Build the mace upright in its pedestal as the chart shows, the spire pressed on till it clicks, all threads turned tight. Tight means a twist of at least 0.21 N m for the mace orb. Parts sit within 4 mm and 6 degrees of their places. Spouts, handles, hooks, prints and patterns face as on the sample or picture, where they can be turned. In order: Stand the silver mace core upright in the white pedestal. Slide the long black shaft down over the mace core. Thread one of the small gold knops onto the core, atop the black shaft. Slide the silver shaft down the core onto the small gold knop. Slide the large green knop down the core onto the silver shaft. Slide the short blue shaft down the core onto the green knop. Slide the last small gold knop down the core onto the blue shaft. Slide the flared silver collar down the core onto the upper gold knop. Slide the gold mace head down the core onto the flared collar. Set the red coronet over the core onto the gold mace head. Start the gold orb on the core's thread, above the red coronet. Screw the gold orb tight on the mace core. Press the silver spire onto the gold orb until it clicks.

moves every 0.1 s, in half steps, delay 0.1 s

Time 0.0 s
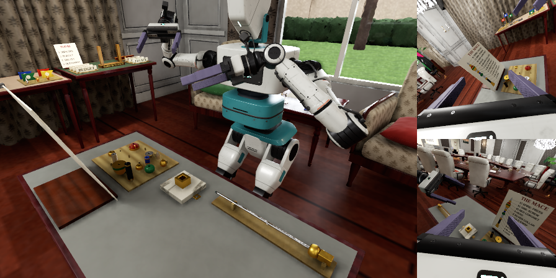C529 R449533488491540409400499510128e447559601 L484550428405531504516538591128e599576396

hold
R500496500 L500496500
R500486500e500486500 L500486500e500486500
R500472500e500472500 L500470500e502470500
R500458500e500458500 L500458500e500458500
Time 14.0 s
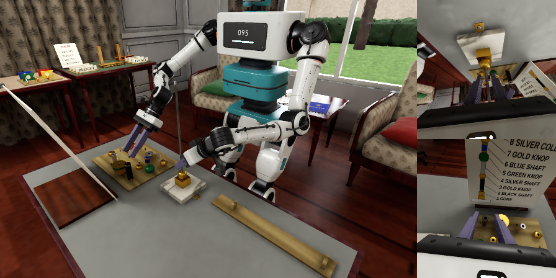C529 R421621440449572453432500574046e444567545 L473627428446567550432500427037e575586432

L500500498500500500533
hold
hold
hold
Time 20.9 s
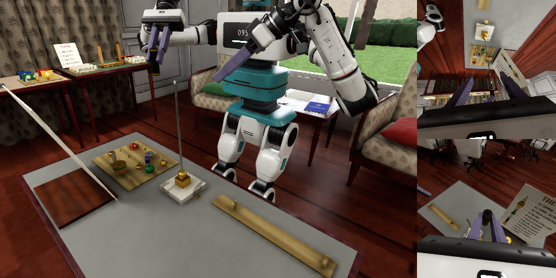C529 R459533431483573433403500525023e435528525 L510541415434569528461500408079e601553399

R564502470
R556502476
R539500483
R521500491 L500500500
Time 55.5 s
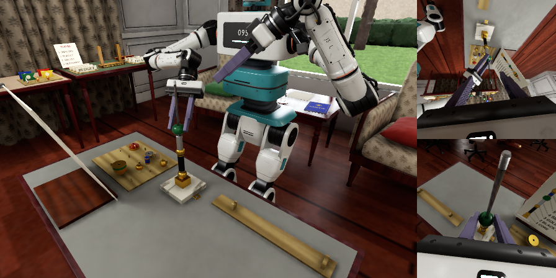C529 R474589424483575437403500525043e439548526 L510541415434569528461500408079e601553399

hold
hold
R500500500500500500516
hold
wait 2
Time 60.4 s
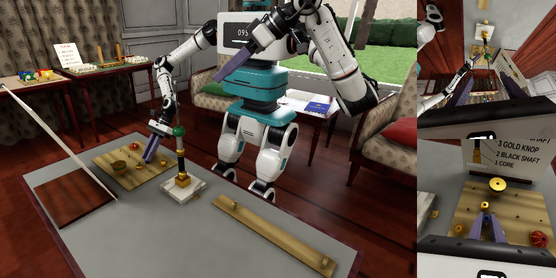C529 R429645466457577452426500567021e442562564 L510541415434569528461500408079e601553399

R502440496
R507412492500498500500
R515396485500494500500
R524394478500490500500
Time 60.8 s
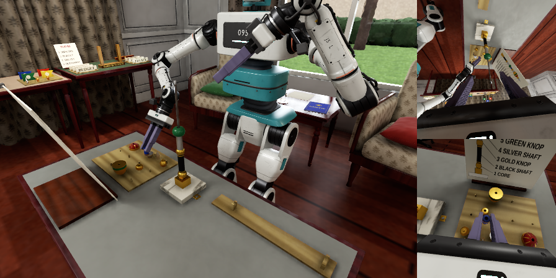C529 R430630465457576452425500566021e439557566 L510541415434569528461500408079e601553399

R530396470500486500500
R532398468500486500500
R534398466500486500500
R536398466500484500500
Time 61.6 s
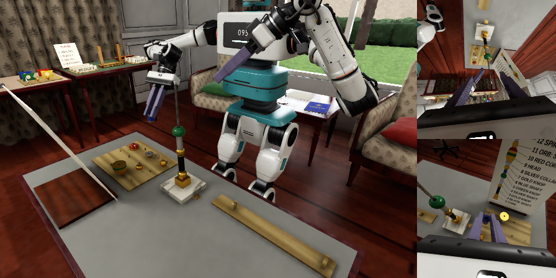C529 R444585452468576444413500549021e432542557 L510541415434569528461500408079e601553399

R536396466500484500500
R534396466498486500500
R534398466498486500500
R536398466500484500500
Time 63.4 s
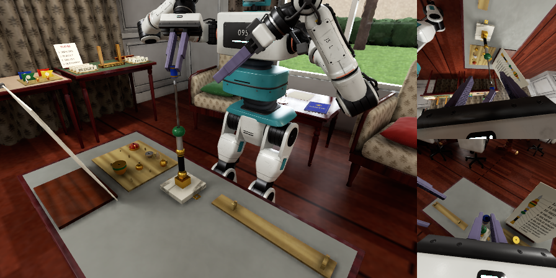C529 R474538424483576438403500526021e438517517 L510541415434569528461500408079e601553399

R500522500
R500532500
R500538500
R500560500
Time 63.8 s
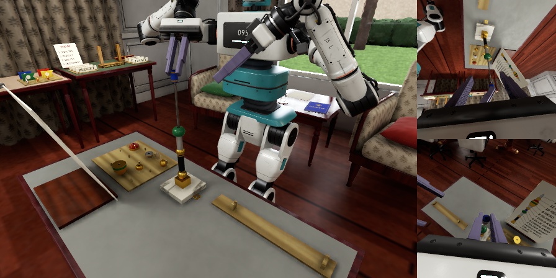C529 R474542424483576438403500526021e438519517 L510541415434569528461500408079e601553399

R500584500
R500598500
R500604500
R500602500
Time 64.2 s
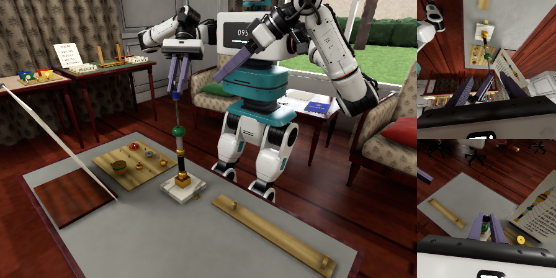C529 R474559424483576438403500526021e437529520 L510541415434569528461500408079e601553399

R500592502
R500568502
R500542500
R500520500
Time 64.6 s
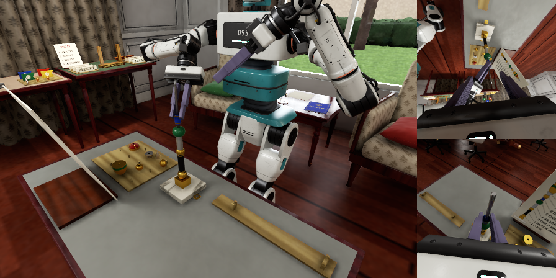C529 R474578424484576437403500525021e437539523 L510541415434569528461500408079e601553399

hold
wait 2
R500500500500500500534
hold
hold
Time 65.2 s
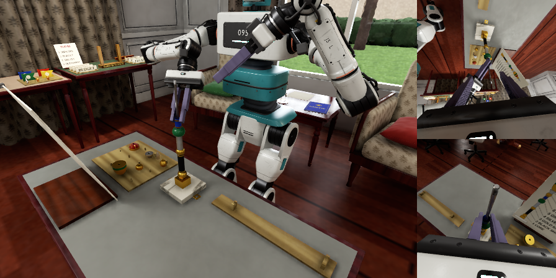C529 R474581424483576437403500525021e437540523 L510541415434569528461500408079e601553399

hold
hold
hold
R500500504
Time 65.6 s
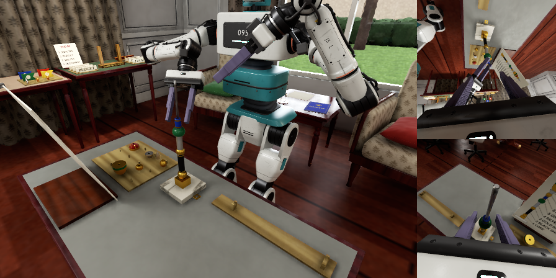C529 R474581424484576437403500525055e437540523 L510541415434569528461500408079e601553399

R505498520
R507498541
R500508564500502500500
R487524577500506500500
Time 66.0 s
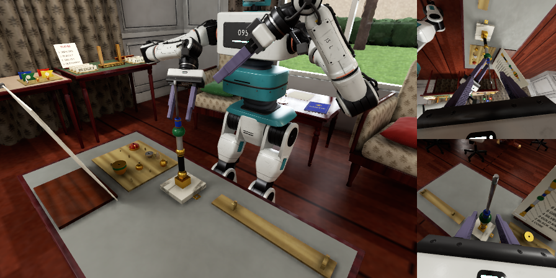C529 R475580430483576437403500526055e436540526 L510541415434569528461500408079e601553399

R459550563500508500500
R437572542500510500500
R426582529500512500500
R426584527500512500500
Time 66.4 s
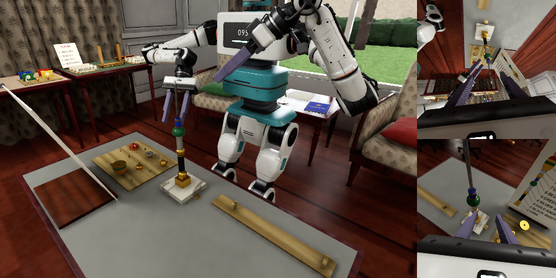C529 R465592443479576438405500532055e434544542 L510541415434569528461500408079e601553399

R424582529500512502500
R424582529500512502500
R426582529498512500500
R426582529498512500500
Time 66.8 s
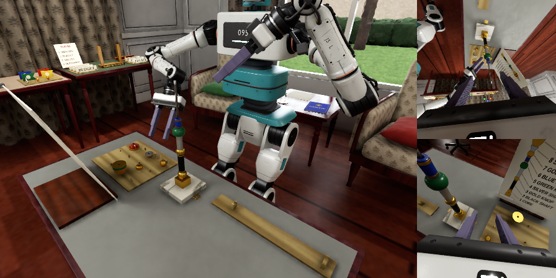C529 R448610448473576440409500540055e434549555 L510541415434569528461500408079e601553399

R424580529500512502500
R426580527500512502500
R428582525498510500500
R434580523498510500500
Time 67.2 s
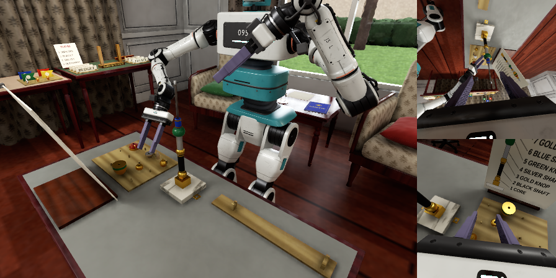C529 R432628454468575442412500548055e436553562 L510541415434569528461500408079e601553399

R455566513
R478550500500504500500
R492526497
R496508500
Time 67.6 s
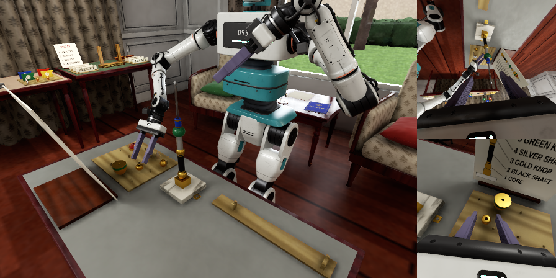C529 R424642457466575443415501552055e439557562 L510541415434569528461500408079e601553399

hold
hold
R498512496
R496526494
R494532494
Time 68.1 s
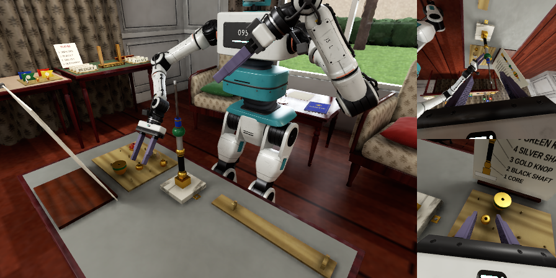C529 R423643456466575443415500552055e439558561 L510541415434569528461500408079e601553399

R494528496
R498516496
hold
hold
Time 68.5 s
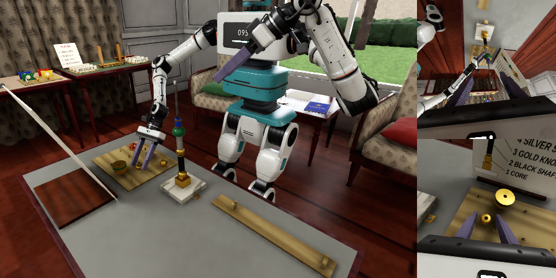C529 R422648455466575443415500552055e440561559 L510541415434569528461500408079e601553399

hold
R500500500500500500460
R500500500500500500460
R500500500500500500460
hold
R500500500500500500460
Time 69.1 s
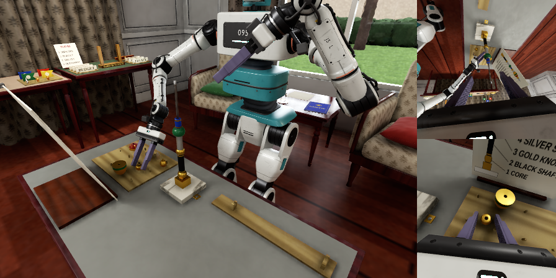C529 R422648455466575443415500552048e440561559 L510541415434569528461500408079e601553399

R498500500500500500468
hold
R500500500
R502488500
R500468500
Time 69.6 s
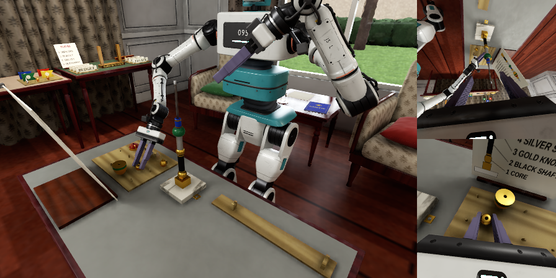C529 R422648455466575443415500552031e440561559 L510541415434569528461500408079e601553399

R502440498
R508412495500498500500
R517396489500494500500
R527392484500492500500
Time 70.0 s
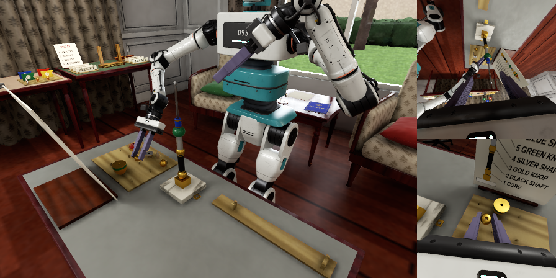C529 R424633454466575443414500551031e438555561 L510541415434569528461500408079e601553399

R534394478500492500500
R536396476500492500500
R538396475500492500500
R540396475500490500500
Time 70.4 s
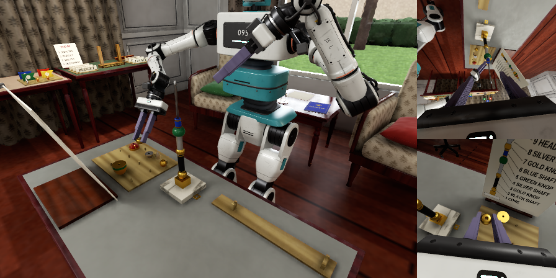C529 R431610450470575441411500546031e434546562 L510541415434569528461500408079e601553399

R542396475500490500500
R540396475500490500500
R538396477500492500500
R538396477500492500500
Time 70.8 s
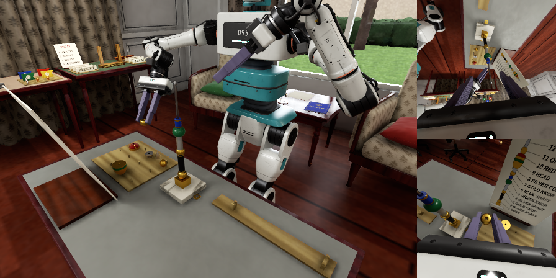C529 R440587445474575439408500539031e431538557 L510541415434569528461500408079e601553399

R540396475500490500500
R540396475500490500500
R540396477500490500500
R538396477500492500500
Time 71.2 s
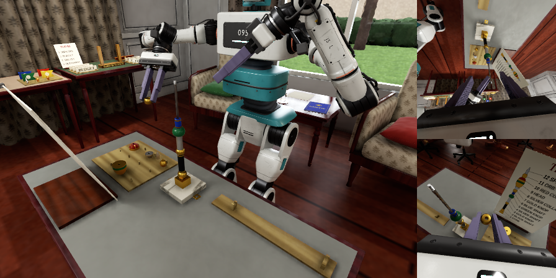C529 R449565440478575437406500533031e430529549 L510541415434569528461500408079e601553399

R542400473500492500500e505444452 Le500500500
R548404469500492500500
R561426462500492500500
R577460453
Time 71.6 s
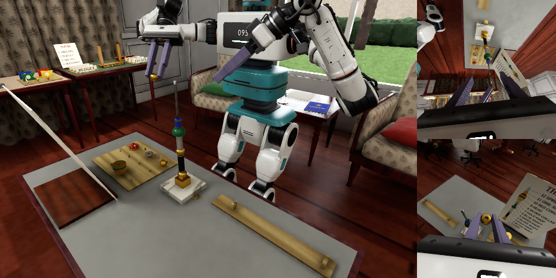C529 R458543434482575436404499527031e431517538 L510541415434569528461500408079e601553399

R577488453498498500500
R561502462
R538506479
R515504491
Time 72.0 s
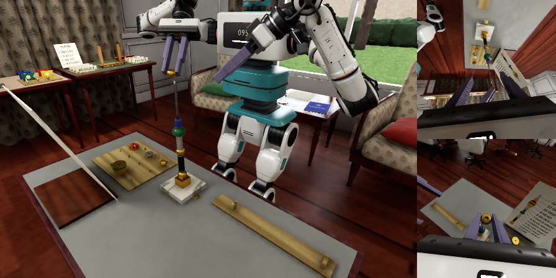C529 R473541425483575436403499525031e436513522 L510541415434569528461500408079e601553399

hold
hold
hold
hold
R500510500
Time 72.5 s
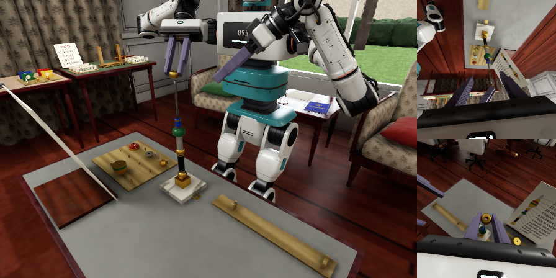C529 R474541424483575436403500525031e437513521 L510541415434569528461500408079e601553399

R500524500
R500534500
R500544500
R500568500
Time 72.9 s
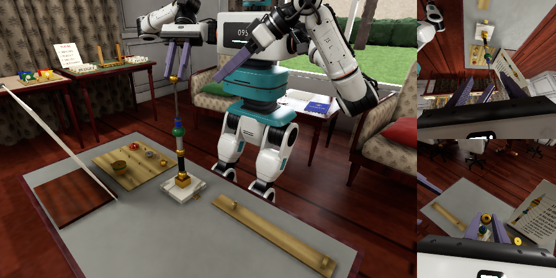C529 R474546424483575436403500525031e436515521 L510541415434569528461500408079e601553399

R500592500
R500602500
R500600502
R500576502
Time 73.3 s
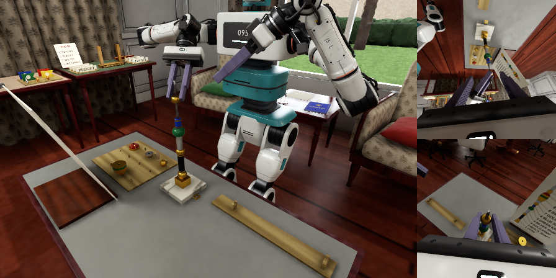C529 R474564424483575436403500525031e436525522 L510541415434569528461500408079e601553399

R500548500
R500522500
hold
hold
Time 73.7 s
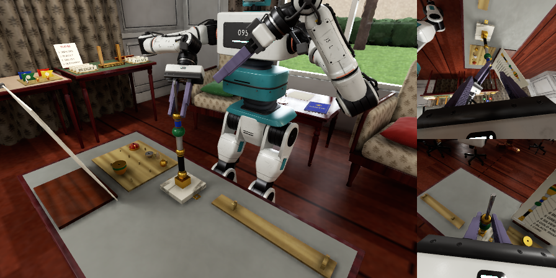C529 R474575424483575435403500525031e436531524 L510541415434569528461500408079e601553399

hold
R500500500502500500529
hold
hold
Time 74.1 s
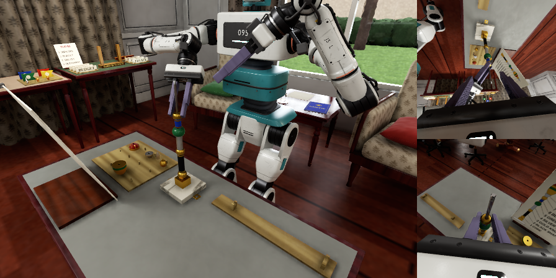C529 R474575424483575436403500525031e436531524 L510541415434569528461500408079e601553399

hold
hold
hold
R503498510
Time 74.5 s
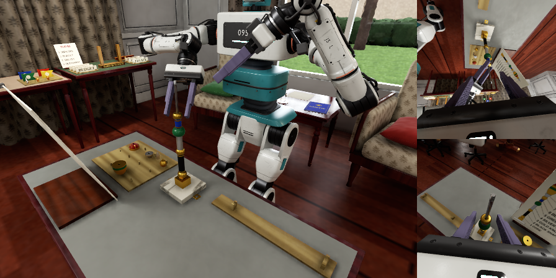C529 R474575424483575436403500525060e436531523 L510541415434569528461500408079e601553399

R508496529
R504502554500504498500
R493516576500514498500
R474540580504524496500
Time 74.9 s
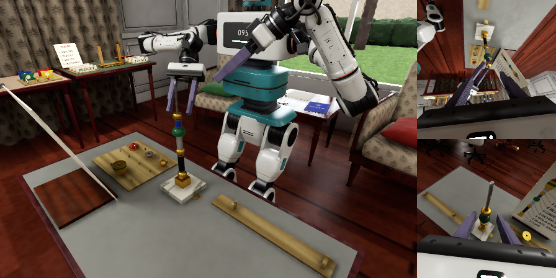C529 R475575430483575436404500526060e434531527 L510541415434569528461500408079e601553399

R455562567506532494500
R444574556506536494500
R442578552506538494500
R440578552506538494500
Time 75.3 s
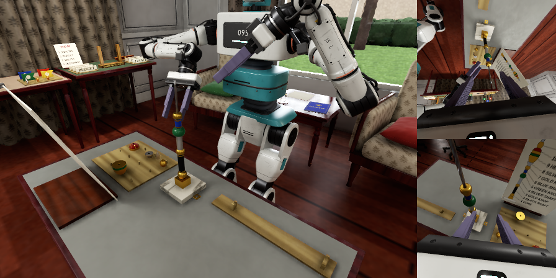C529 R465589447471578445413503550060e432537537 L510541415434569528461500408079e601553399

R440576552506538494500
R442576554506538494500
R442576554506538496500
R444576554506538496500
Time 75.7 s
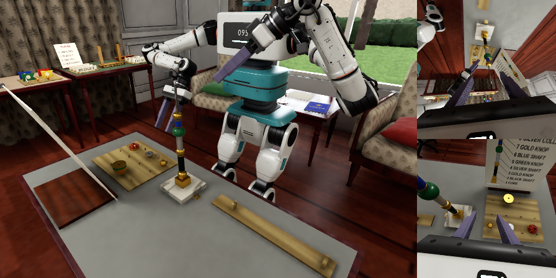C529 R452606458460582458431504573060e433544545 L510541415434569528461500408079e601553399

R444576554506538494500
R444576554506538494500
R444576552504536494500
R446576552504536494500
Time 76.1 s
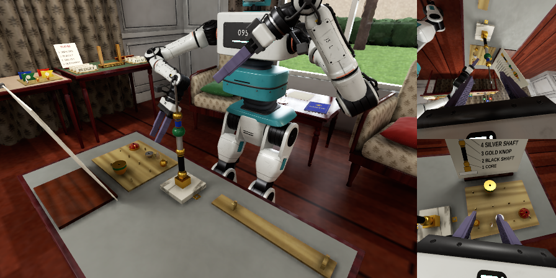C529 R440623470454585475455502589060e435550551 L510541415434569528461500408079e601553399

R448576553506536494500
R457570539504528496500
R473558520502516498500
R487538507
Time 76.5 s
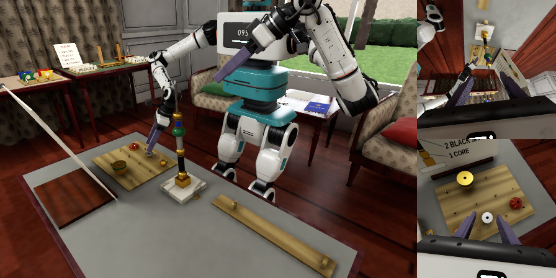C529 R429638480453587488477500597060e437554554 L510541415434569528461500408079e601553399

R496516502
R498502500500500500500
R500498500
hold
hold
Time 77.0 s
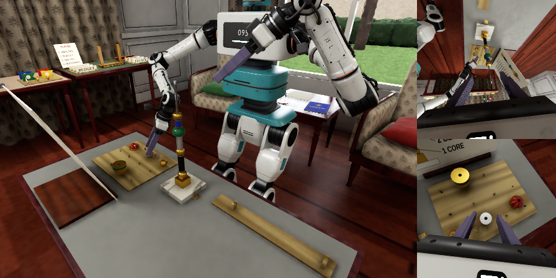C529 R429642480453588489478500597060e438556554 L510541415434569528461500408079e601553399

R498512500
R496524500
R496528498
R496524498e503504490
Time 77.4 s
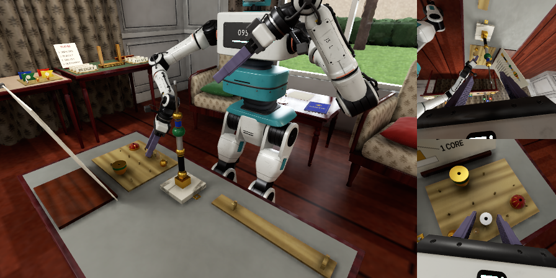C529 R428645480453587489478500597060e438557554 L510541415434569528461500408079e601553399

R498514500
hold
hold
hold
R500500500500500500460
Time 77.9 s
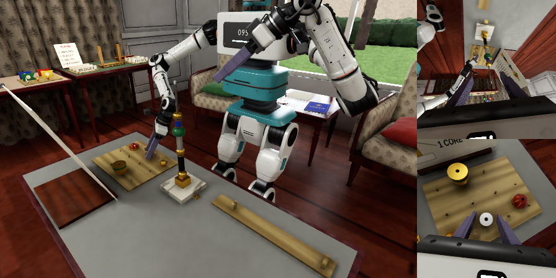C529 R427648480453587489478500597060e438558552 L510541415434569528461500408079e602553399

R500500500500500500460
R500500500500500500460
hold
R502500500500500500460
R500500500500500500463
R500498500
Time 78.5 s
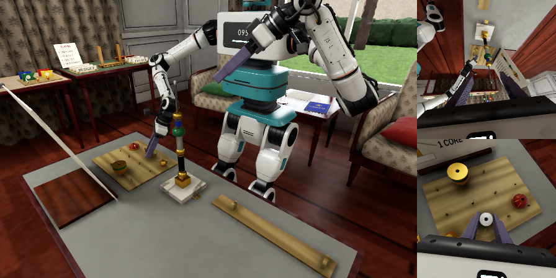C529 R428647480453588489478500597037e438558552 L510541415434569528461500408079e602553399

R500482500
R500458498
R504430494500496500500
R509408487500490500500
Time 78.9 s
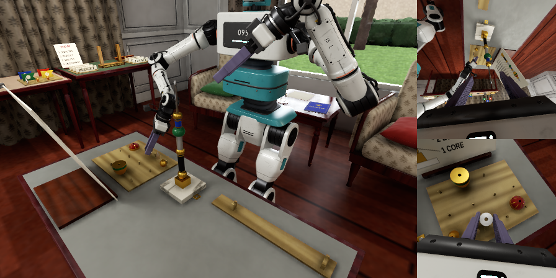C529 R428641480453587489477500597037e437556553 L510541415434569528461500408079e602553399

R518400477500484500500
R524400468502478500500
R529404462502472500500
R531404458500470500500
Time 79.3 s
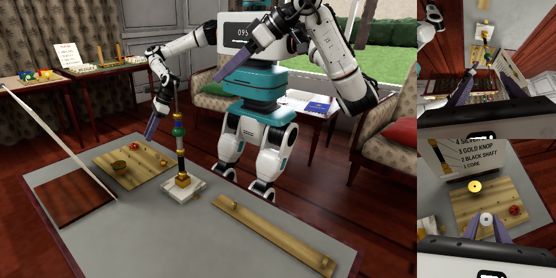C529 R432620474455587482464500593037e434548554 L510541415434569528461500408079e602553399

R533406458500470500500
R535406456500468500500
R535406456500468500500
R533404458500468500500e492452475
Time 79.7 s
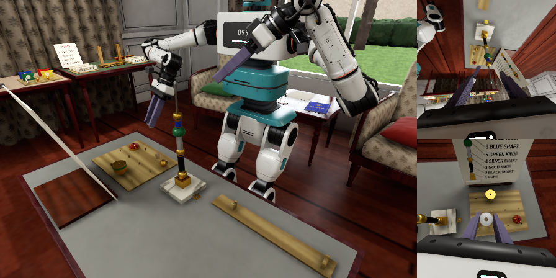C529 R439599465460587472443500582037e432540551 L510541415434569528461500408079e602553399

R533404458500470498500
R535406458500470498500
R535406458500468500500
R535406458500468500500
